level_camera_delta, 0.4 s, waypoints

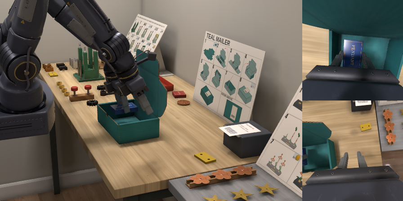R -13 478 1311, 41 90 15, 35 0 -94, 28. L -102 567 1572, 22 97 10, 41 0 -91, 56. Base. Camera 640, 0 33 95, 100 0 0

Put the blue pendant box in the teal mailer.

R500500500 L500553501500500500492 B500500500
